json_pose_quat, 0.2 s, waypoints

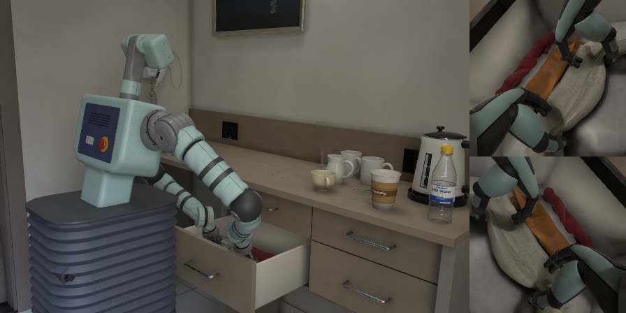R 374 -249 518, -24 0 -97, 95 19 -24, 46, tips 13 10 105, 18 69 105, 3 69 106. L 374 -121 519, -24 1 -97, -95 22 24, 47, tips 12 -10 104, 18 -69 105, 4 -69 105. Base. Camera -674 -1306 1259, 67 71 -20, 73 -69 2
{"right": {"position": [0.374, -0.249, 0.518], "rotation": [0.094, -0.630, -0.767, 0.078], "gripper": 0.046, "thumb": [0.013, 0.010, 0.105], "index": [0.018, 0.069, 0.105], "middle": [0.003, 0.069, 0.106]}, "left": {"position": [0.374, -0.121, 0.519], "rotation": [0.092, 0.620, -0.775, -0.081], "gripper": 0.047, "thumb": [0.012, -0.010, 0.104], "index": [0.018, -0.069, 0.105], "middle": [0.004, -0.069, 0.105]}, "base": [0.000, 0.000, 0.000]}

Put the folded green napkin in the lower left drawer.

{"right": {"position": [0.373, -0.249, 0.519], "gripper": 0.047, "thumb": [0.012, 0.009, 0.104], "middle": [0.003, 0.070, 0.106]}, "left": {"position": [0.373, -0.121, 0.520], "rotation": [0.091, 0.620, -0.775, -0.081], "thumb": [0.012, -0.010, 0.105]}}
